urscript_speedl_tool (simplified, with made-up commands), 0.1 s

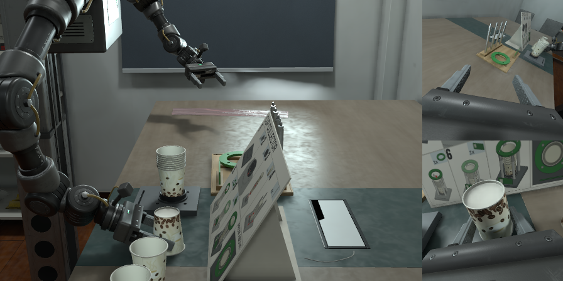R -103 595 1053, 91 40 4, 4 -1 -100, 66. L -4 431 1882, 43 31 -85, -89 -2 -46, 88. Base. Camera 625, 0 33 94, 100 1 0

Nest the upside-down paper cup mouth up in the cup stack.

right: speedl(in_tool([0.000, 0.000, 0.000, 0.00, 0.00, 0.00]), a=5)
right: rq_move(108)
left: speedl(in_tool([0.000, 0.000, 0.000, 0.00, 0.00, 0.00]), a=5)
left: rq_move(51)
set_base([0.000, 0.000, 0.00])
